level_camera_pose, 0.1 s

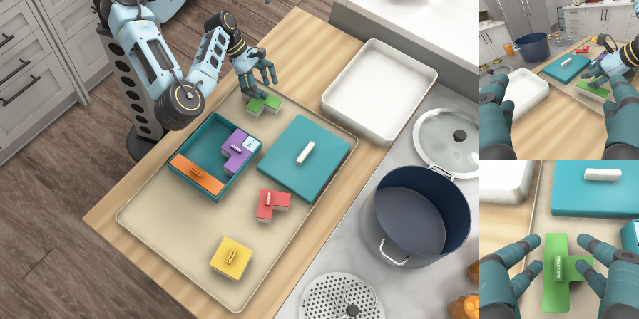R 90 969 742, 58 72 -37, -53 0 -85, 41, tips 19 -28 131, 19 28 131, -19 28 131, -19 -28 131. L 157 815 970, 17 27 -95, -98 15 -13, 112, tips 19 66 131, 19 -66 131, -19 -66 131, -19 66 131. Base. Camera 1065, 1 89 46, 100 -2 0
R523742436558572463447500415041t500500500i500500500m500500500r500500500 L539704492517527405402515487112t500500500i500500500m500500500r500500500 B500500500

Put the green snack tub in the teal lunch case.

R523744436558572463447500415032t500504501i500495500m500494500r500505500
